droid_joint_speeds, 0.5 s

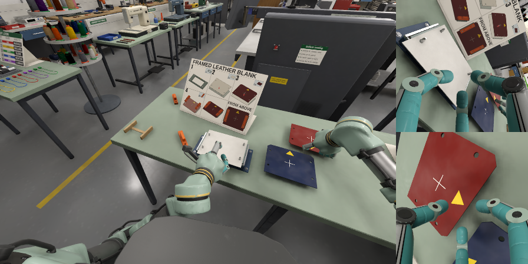R joints 48 45 -40 89 67 -96 -108, 641 -399 912, 53 -15 -83, -80 24 -55, 46, tips 0 -31 147, 27 16 147, -27 16 147. L joints 17 6 -47 136 10 -104 -116, 477 11 978, 91 -19 -37, 36 -8 93, 30, tips 0 23 147, 20 -11 147, -20 -11 147. Torso joints 391. Base. Camera 106 13 1430, 71 14 -69, 19 -98 0

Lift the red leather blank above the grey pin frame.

[-0.03, -0.04, -0.02, -0.10, -0.10, 0.11, -0.05, 0.68, 0.000, 0.000, 0.000, 0.000, 0.000, 0.000, 0.000, 0.000, 0.000, 0.00, 0.00, 0.00, 0.00, 0.00, 0.00, 0.00, 0.79, 0.000, 0.000, 0.000, 0.000, 0.000, 0.000, 0.000, 0.000, 0.000, 0.000, 0.000, 0.000, 0.000]
